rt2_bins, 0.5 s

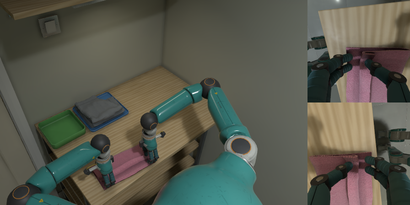R 412 -93 826, -3 0 -100, -100 7 3, 23, tips 0 -21 146, 12 20 146, -12 20 146. L 424 124 828, -3 0 -100, 100 -7 -3, 24, tips 0 21 146, 12 -20 147, -12 -20 147. Base. Camera -142 356 1820, 57 -47 -67, -61 -79 4

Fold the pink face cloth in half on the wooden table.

0 128 128 133 128 128 128 208 128 128 128 128 128 128 128 128 128 128 128 132 128 128 128 208 128 129 128 128 128 128 128 128 128 128 128 128
